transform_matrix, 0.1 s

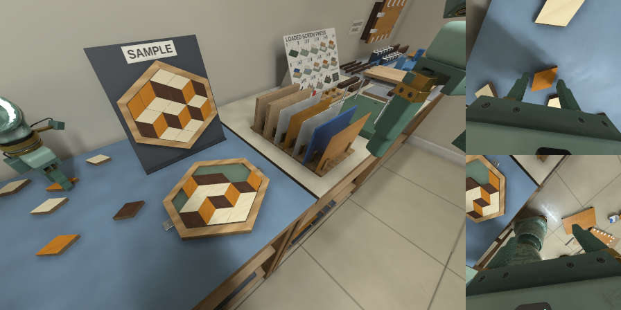R 379 -256 280, 0 0 -100, 0 -100 0, 110. L 575 460 24, -2 1 -100, -50 -86 0, 55. Base. Camera 222 -6 421, 73 -5 -68, -7 -100 0
right matrix: 1.000 0.000 -0.002 0.379 0.000 -1.000 0.000 -0.256 -0.002 0.000 -1.000 0.280; gripper: 0.110
left matrix: 0.863 -0.505 -0.016 0.575 -0.505 -0.863 0.005 0.460 -0.016 0.003 -1.000 0.024; gripper: 0.055
base: 0.000 0.000 0.000

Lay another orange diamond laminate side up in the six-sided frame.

right matrix: 1.000 0.000 -0.001 0.379 0.000 -1.000 0.000 -0.256 -0.001 0.000 -1.000 0.280
left matrix: 0.863 -0.505 -0.015 0.574 -0.505 -0.863 0.005 0.460 -0.016 0.003 -1.000 0.022
